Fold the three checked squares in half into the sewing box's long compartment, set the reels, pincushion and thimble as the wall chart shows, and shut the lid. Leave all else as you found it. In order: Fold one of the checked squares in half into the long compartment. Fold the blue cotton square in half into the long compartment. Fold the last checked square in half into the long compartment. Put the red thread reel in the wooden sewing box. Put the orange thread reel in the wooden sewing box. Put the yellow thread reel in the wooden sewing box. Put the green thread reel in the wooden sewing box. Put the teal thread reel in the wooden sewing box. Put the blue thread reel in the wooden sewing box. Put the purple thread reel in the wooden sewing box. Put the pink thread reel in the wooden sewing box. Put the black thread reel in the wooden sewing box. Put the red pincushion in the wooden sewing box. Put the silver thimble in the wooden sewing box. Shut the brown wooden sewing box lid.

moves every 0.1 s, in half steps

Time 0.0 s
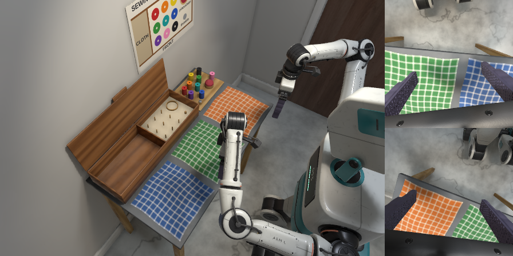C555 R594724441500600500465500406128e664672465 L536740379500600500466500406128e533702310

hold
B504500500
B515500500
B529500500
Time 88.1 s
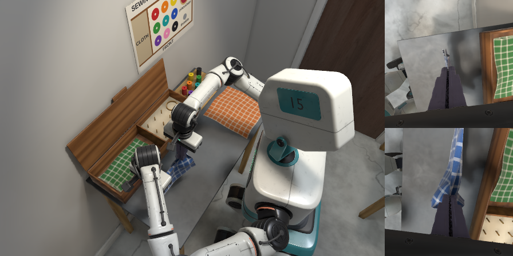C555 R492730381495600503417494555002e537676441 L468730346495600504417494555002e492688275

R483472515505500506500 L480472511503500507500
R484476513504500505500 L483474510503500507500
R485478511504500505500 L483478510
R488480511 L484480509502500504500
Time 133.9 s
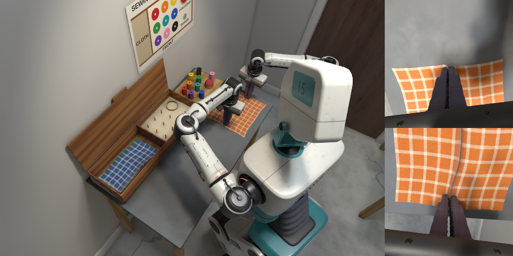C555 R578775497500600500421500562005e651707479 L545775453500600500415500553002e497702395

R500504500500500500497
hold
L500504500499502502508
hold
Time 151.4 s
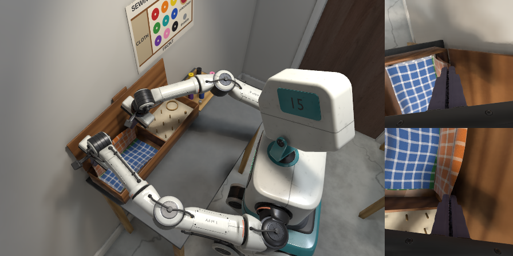C555 R437744427465591523424458550002e531688437 L406744382465591524425457550002e484699316

R500502500
hold
hold
hold
hold
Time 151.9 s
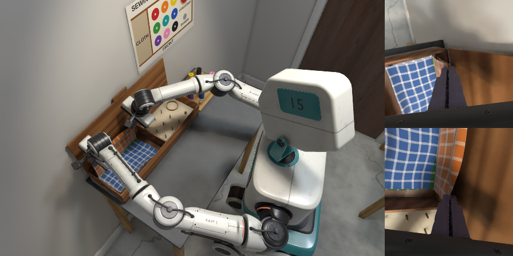C555 R437744427465591523424458550002e531688437 L406744382465591524425457551002e484699316

R504502498 L502502497
R505504496 L505504496498500499500
R508506496498502499500 L509508494
R512508493 L512510493
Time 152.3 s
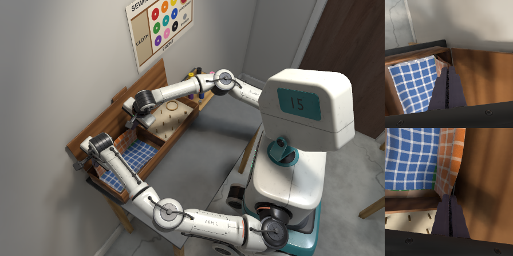C555 R438745426465591523425458551002e531688438 L407745381465591523425458551002e484699315

R514510490499500497500 L514510490499500497500
R516512491 L515512489
R517514490497500498500 L517514490498500496500
R518514488497500498500 L518514488498500496500
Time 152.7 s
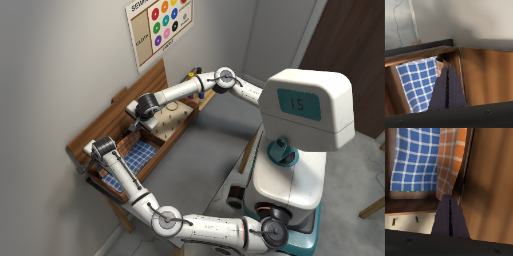C555 R441748424467592522424460551002e532688441 L411748379467592522424460551002e483700310

R518516488498500496500 L518514488498500496500
R517516490497500493500 L516516487498500496500
R517516490 L517518490496500495500
R517518490496500495500 L517518490496500495500e500498490
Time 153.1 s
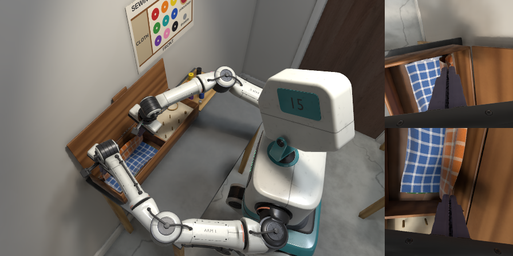C555 R445752421470593520423464552002e532688442 L415752376470593520423464552002e483702306

R517518490496500495500 L515518489496500495500
R515518489496500495500 L515518489496500495500
R515518489496500495500 L517518490497500493500
R515518489496500495500 L516518491497500493500
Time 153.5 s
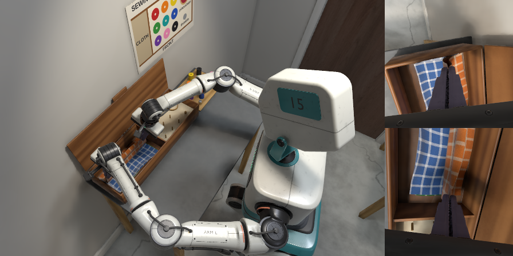C555 R449756419474595518421468553002e532690444 L418756373474595518421468553002e483702304

R515518489496500495500 L514518490496500495500
R516518491497500493500 L515518489496500495500
R516518491497500493500 L517518490496500495500
R515518489496500495500 L516518491495500494500
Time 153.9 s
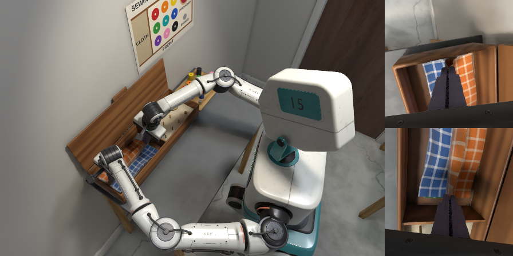C555 R452760417478596515420473554002e532691444 L422760371477596515420473554002e483704302

R514518490496500495500 L514518490496500492500
R513518492496500495500 L513518492497500493500
R513516492496500495500 L513516492496500495500
R512514493496500495500 L513514492496500495500
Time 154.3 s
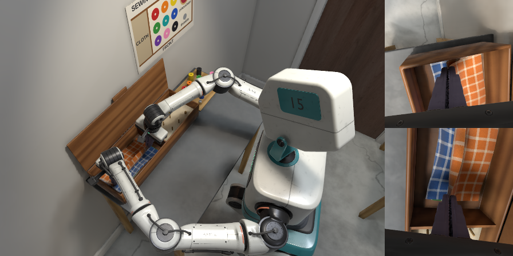C555 R455764415481597512419477555002e532693445 L425764369482598512419478554002e483705302

R512514493496500495500 L510514492498500496500
R510512492496500495500 L509514494498500496500
R507510493498500496500 L508512496
R505510496499500497500 L506508495497500498500
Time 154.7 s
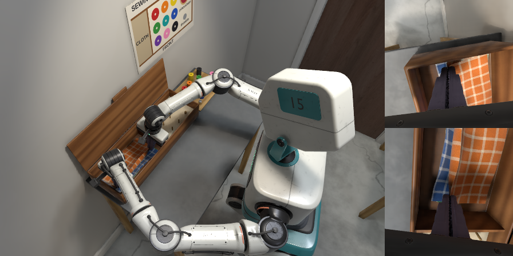C555 R457766413484598510419481555002e532694446 L427766368484598511418481555002e482706301

R507508497499500497500 L505508493
R507506497 L504506498499500497500
L503504499
hold
hold
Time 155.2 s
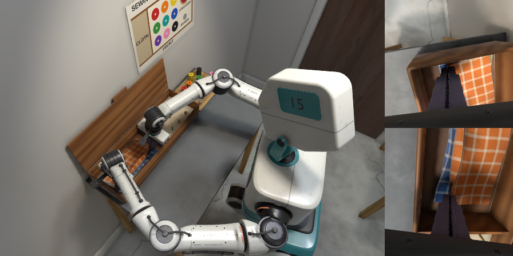C555 R458767413485598510418482555002e532695446 L428767367486598510418483555002e482707301

hold
R501500498498500499515 L501500498498500499514
R502500497498500496510 L502500497497500498510
R504500498496500495500 L505500496498500496500
R506502495496498495500 L508500496497500493500
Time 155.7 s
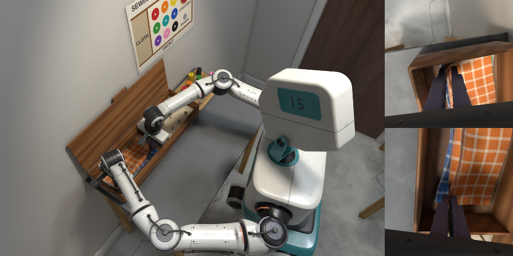C555 R459767412488599508418485555015e531695445 L428767367487599508418485555013e482707302

R508502496495500494500 L509500494496500492500
R510500492496500492500 L511500495496502492500
R513500492494500491500 L512500493494500491500
R513500492492500490500 L513500492492500490500
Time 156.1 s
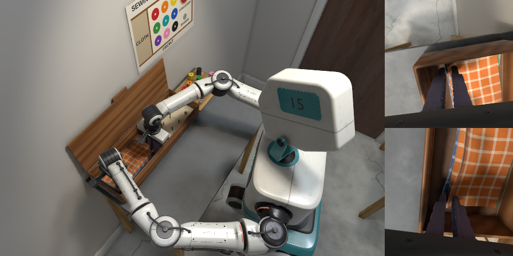C555 R461768411493600504417492555012e531696445 L430767365494600505417492555012e482706305

R512496493493500488500 L513496492492500490500
R510490492494500491500 L512490493494500491500
R508484496496500495500 L506484495496500495500
R503478499 L501478498
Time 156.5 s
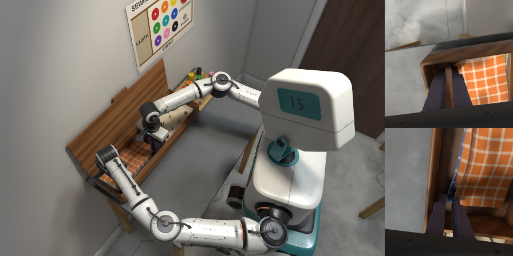C555 R463766409500600500417500556012e530697444 L432766364500600501417499556012e483705308

R500474500 L500474500
R498472499 L500472500e502480504
R500472500 L500472500
R502474501 L500474500
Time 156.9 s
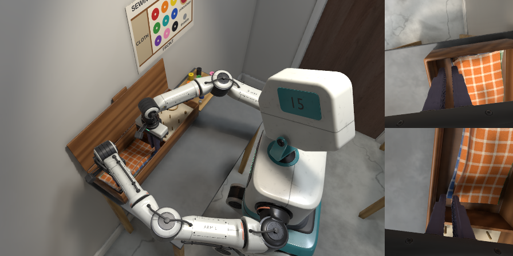C555 R463759409500600500417500556012e531694443 L433759364500600500417500556012e483702309

R500476500 L500476500
R498478499 L500478500
R500478500 L500478500
R500480500 L499480502
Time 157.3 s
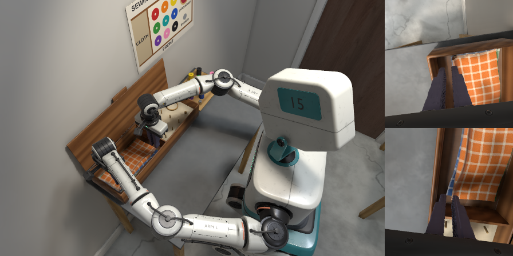C555 R463754409500600500417500556012e531692442 L433754364500600500417500556012e483699310

R500482500 L499482502
R500482500 L500482500
R500482500 L501482498
R500484500 L500484500
